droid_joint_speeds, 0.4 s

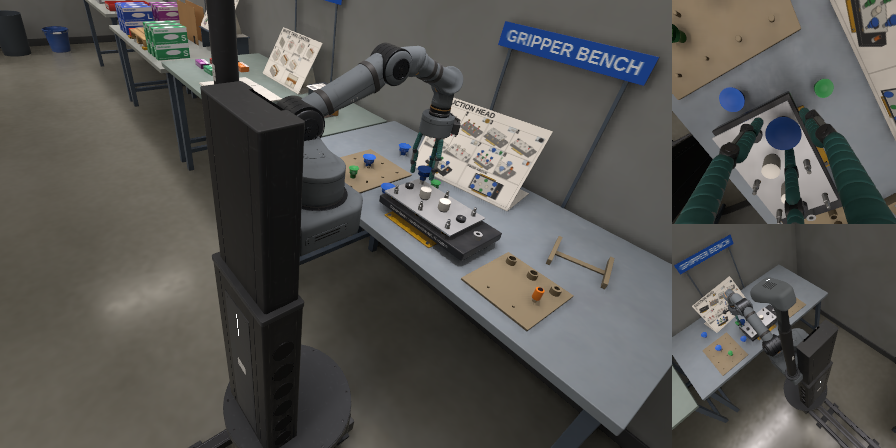R joints -72 78 59 56 -21 77 47, 597 103 121, 0 0 -100, 97 26 0, 65. Torso joints 785. Base. Camera -408 -629 748, 53 61 -59, 79 -60 8

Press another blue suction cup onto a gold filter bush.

[0.07, -0.08, -0.14, 0.02, -0.06, 0.15, -0.04, 0.49, 0.000, 0.000, 0.000, 0.000]
